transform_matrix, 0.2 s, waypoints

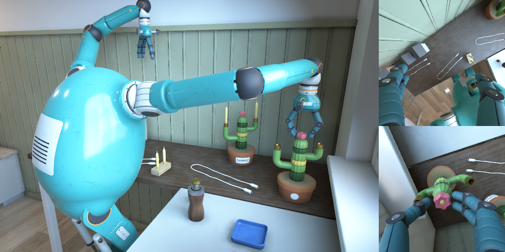R 457 -611 999, 1 1 -100, -10 100 1, 40, tips 0 -29 145, 12 28 147, -12 28 147. L 400 186 1256, 0 0 -100, -28 -96 0, 126, tips 0 75 145, 12 -74 147, -12 -74 147. Base. Camera -512 -925 1319, 71 64 -30, 67 -75 -1
right matrix: -0.995 -0.096 0.006 0.457 -0.096 0.995 0.006 -0.611 -0.007 0.006 -1.000 0.999; gripper: 0.040; thumb: 0.000 -0.029 0.145; index: 0.012 0.028 0.147; middle: -0.012 0.028 0.147
left matrix: 0.959 -0.282 0.004 0.400 -0.282 -0.959 0.002 0.186 0.003 -0.003 -1.000 1.256; gripper: 0.126; thumb: 0.000 0.075 0.145; index: 0.012 -0.074 0.147; middle: -0.012 -0.074 0.147
base: 0.000 0.000 0.000

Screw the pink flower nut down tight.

right matrix: -0.843 -0.537 0.009 0.458 -0.537 0.843 0.000 -0.611 -0.007 -0.005 -1.000 0.999; middle: -0.012 0.028 0.146
left matrix: 0.959 -0.282 0.004 0.400 -0.282 -0.959 0.002 0.186 0.004 -0.003 -1.000 1.256
